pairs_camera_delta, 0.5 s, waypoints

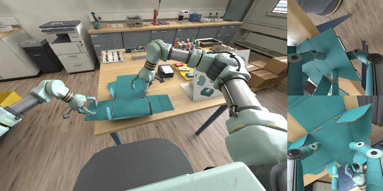R -17 -28 578, -31 76 57, -70 22 -68, 80, tips 0 -48 147, 41 24 147, -41 24 146. L -318 99 613, 46 56 69, -87 43 24, 46, tips 0 31 133, 26 -16 133, -27 -16 133. Base. Head -11 46. Camera 512, 0 -69 -72

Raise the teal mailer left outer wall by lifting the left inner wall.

R: position x=-127 y=+15 z=-14 rotation rx=+9.6 ry=-5.6 rz=-21.8 grip=-1 thumb thumb_x=+0 thumb_y=+0 thumb_z=+0 index index_x=-1 index_y=+0 index_z=+0 middle middle_x=+0 middle_y=+0 middle_z=+0 | L: position x=-1 y=+0 z=+0 rotation rx=+0.0 ry=-0.1 rz=+0.0 grip=-1 thumb thumb_x=+0 thumb_y=+0 thumb_z=-1 index index_x=+0 index_y=+0 index_z=+0 middle middle_x=+0 middle_y=+0 middle_z=-1 | base forward=+0 left=+0 turn_left=+0.0
